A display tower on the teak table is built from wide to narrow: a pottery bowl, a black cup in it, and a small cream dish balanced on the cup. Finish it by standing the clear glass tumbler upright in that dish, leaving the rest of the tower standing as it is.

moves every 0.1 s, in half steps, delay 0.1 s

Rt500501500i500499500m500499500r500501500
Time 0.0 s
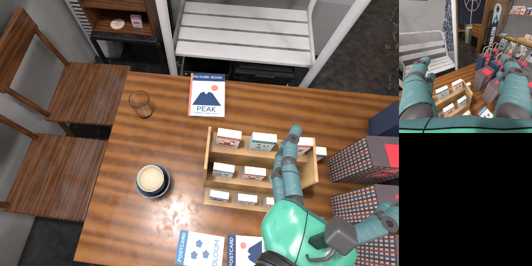C568 R551578268562519576578492438126t518426647i518574647m482574647r482426647e463532174

R494504504t500512500i500488500m500488500r500512500
R486512508500496502500
R467526519498492504500t500510499i500490499m500490499r500510499
R447540532496488508500t500507499i500492499m500492499r500508499
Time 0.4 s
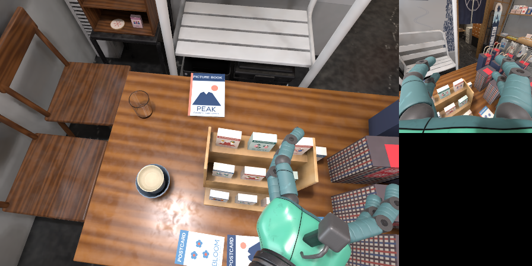C568 R549579269561519577579493439109t518437647i518562647m482562647r482438647e463532174

R429552544496484510500t500506500i500496500m500496500r500504500
R418560549494480510500t500500501
R414562551494480510500t500504502i500484501m500484501r500516501
R412564553492480510500t500501500i500498500m500498500r500502500
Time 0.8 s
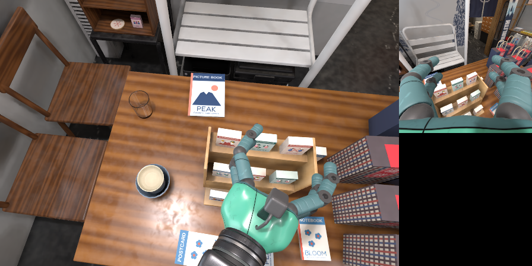C568 R536589277551525582585496448099t518442647i518557647m482557647r482443647e464532175

R410564553492480510500t500505500i500492500m500492500r500508500
R412564553492478510500t500500499i500506499m500506499r500494499
R412564553492478510500
R412564553492480510500
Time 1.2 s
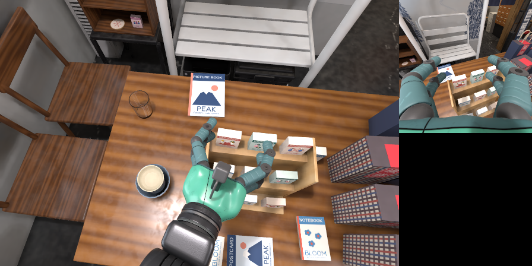C568 R519602288538533586592499460090t518446647i518552647m482552647r482449647e467533181

R410564553490480508500
R412566553490480506500
R412564553490480506500
R412564553492482506500
